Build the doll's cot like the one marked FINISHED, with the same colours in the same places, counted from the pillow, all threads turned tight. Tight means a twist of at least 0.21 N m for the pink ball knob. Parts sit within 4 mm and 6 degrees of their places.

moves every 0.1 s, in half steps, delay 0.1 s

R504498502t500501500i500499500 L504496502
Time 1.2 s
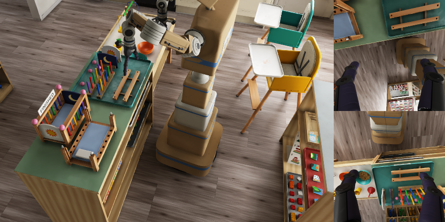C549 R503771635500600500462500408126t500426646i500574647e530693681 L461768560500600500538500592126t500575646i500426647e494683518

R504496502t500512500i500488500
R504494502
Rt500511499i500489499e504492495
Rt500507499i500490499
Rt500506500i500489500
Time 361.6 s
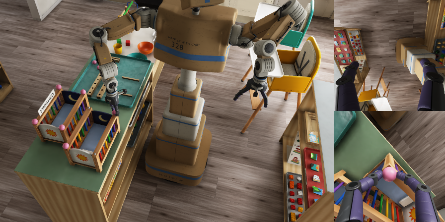C549 R438814514500600500540500408025t500479646i500521646e422722560 L614759487500600500404500528126t500575646i500426647e642663531

R502498501500618500500t500509497i500488496
R502498501500580500500t500503499i500496499
R501498503498542499500t500499500i500501500
R501498503498514499500t500496500i500503500
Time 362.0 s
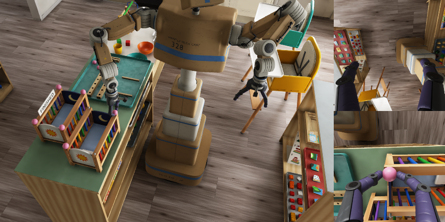C549 R438814514500600500464500407026t500479646i500521646e422722560 L614759487500600500404500528126t500575646i500426647e642663531

Rt500496500i500504500
Ri500503500
Rt500498500i500501500
R501496503500492500500
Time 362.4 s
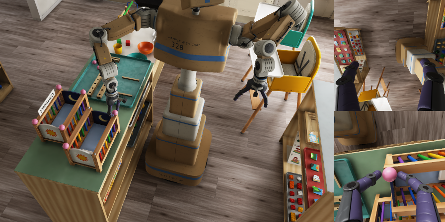C549 R438814514500600500458500409034t500475646i500525646e422723560 L614759487500600500404500528126t500575646i500426647e642663531

R501496503500452500500t500499500i500501500e505488489
R502496501500406500500
R502496501500378500500
R502498501499372502500e508480488
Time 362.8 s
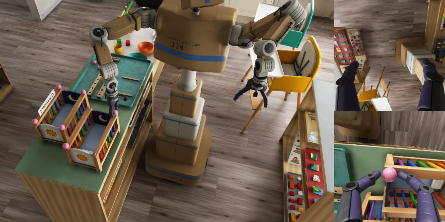C549 R439814514501600500489500401036t500474646i500526646e422721560 L614759487500600500404500528126t500575646i500426647e642663531

R501498503499374502500
R499496502500372500500
R501496503500374500500
R501498503500372500500e512478488
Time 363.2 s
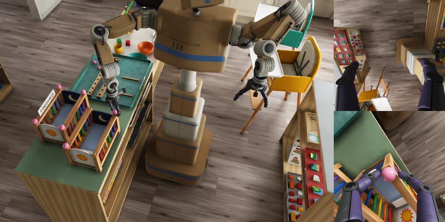C549 R439814514500600500571500429036t500474646i500526646e423717558 L614759487500600500404500528126t500575646i500426647e642663531

R501498503500372500500
R501496503500374500500e508492493
R501496503500374500500e501506498
R498498504498376499500
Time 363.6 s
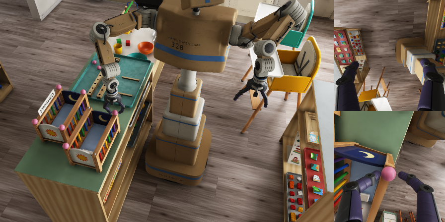C549 R439814514500600500599500513036t500474646i500526646e425713557 L614759487500600500404500528126t500575646i500426647e642663531

R498498504498374499500e500504500
R500498504500370500500
R501498503499372502500e502502496
R502496501499372502500e502502496
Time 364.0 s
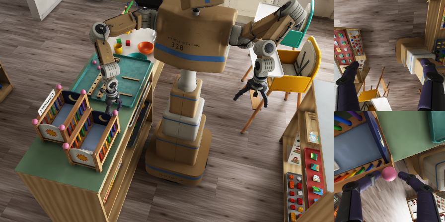C549 R438814514501600500553500585036t500474646i500526646e424714558 L614759487500600500404500528126t500575646i500426647e642663531

R501498503500374500500
R501498503500376500500e504504495
R499496502498374499500
R498498504498372499500t500505500i500495500e500506500
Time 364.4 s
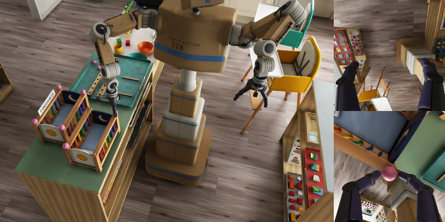C549 R439814514500600500467500595036t500474646i500526646e425713557 L614759487500600500404500528126t500575646i500426647e642663531

R501496503500372500500
R501498503499384502500t500505500e502502496
R501496503499424502500t500501500i500499500
R501498503500476500500t500508497i500487496
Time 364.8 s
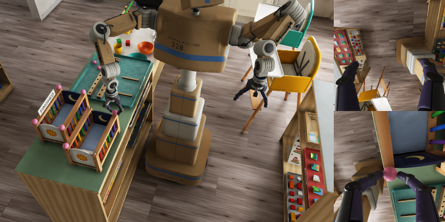C549 R438814514500600500406500535029t500478646i500523647e425713557 L614759487500600500404500528126t500575646i500426647e642663531

R501498503500542500500t500516494i500476491
R501498503498594499500t500519492i500472488
R501498503500620500500t500516493i500474489
R501498503501626498500t500516494i500475490
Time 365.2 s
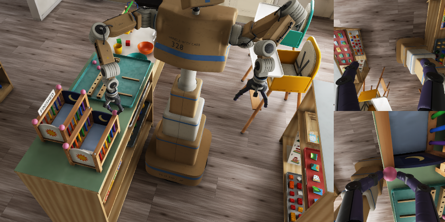C549 R438814514500600500415500552024t500480645i500521646e424715558 L614759487500600500404500528126t500575646i500426647e642663531

R501498503500628500500t500515495i500477491e498516499
R501498503500626500500
R503498504500626500500t500514495i500478492
R503498504500628500500i500480492
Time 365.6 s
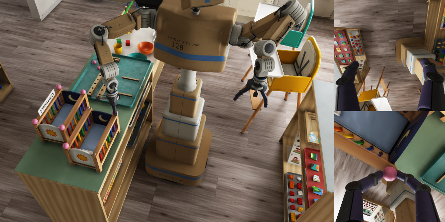C549 R438814514500600500486500599024t500480646i500521646e423719559 L614759487500600500404500528126t500575646i500426647e642663531

R503498504500628500500t500513495i500481493
R503498504501626498500t500512496i500482494e502512496
R503498504501628498500i500483494e504500497
R503498504500628500500t500512496e504498491
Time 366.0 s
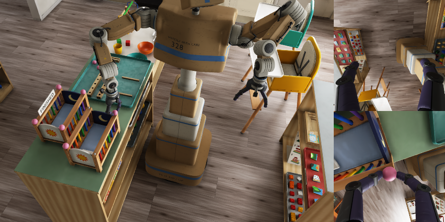C549 R438814514500600500569500573024t500480646i500520646e422722560 L613759487500600500404500528126t500575646i500426647e642663531

R503498504500626500500i500484494e504496491
R503498504501626498500
R503498504501628498500t500511496i500485495e504502497
R503498504500626500500e504502497
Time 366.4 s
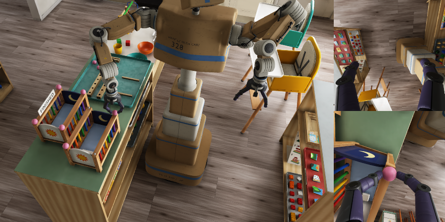C549 R438814514500600500600500490025t500479646i500520646e422722560 L614759487500600500404500528126t500575646i500426647e642663531

R504498502500626500500e505496494
R504498502501626498500
R504498502501624498500e505500494
R504500502500626500500
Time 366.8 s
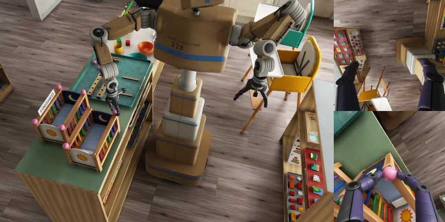C549 R438814514500600500555500416025t500479646i500520646e422722560 L614759487500600500404500528126t500575646i500426647e642663531

R504498502500628500500e504496495
R504498502498620499500t500509497i500488496
R504498502498582499500t500503499i500496499
R502498501500540500500t500499500i500501500
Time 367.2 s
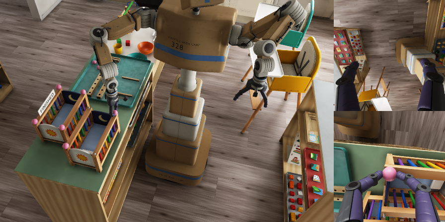C549 R438814514500600500470500404025t500479646i500521646e422722560 L614759487500600500404500528126t500575646i500426647e642663531

R502498501500514500500t500496500i500503500
Rt500496500i500503500
Ri500503500
Rt500498500
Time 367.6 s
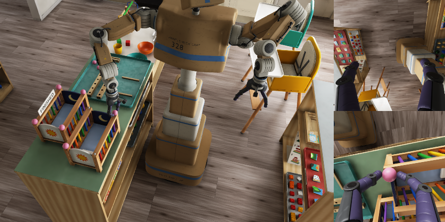C549 R439814514500600500454500411031t500476646i500523646e422723560 L614759487500600500404500528126t500575646i500426647e642663531

R500498504500492500500
R501498503500452500500t500499500i500501500e506488492
R499498502500406500500
R500496500500380500500
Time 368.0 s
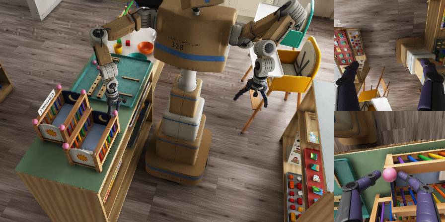C549 R438814514500600500466500406035t500474646i500525646e422722560 L614759487500600500404500528126t500575646i500426647e642663531

R501498503500374500500
R503496504500374500500e507478490
R501496503498372499500
R501496503498372499500
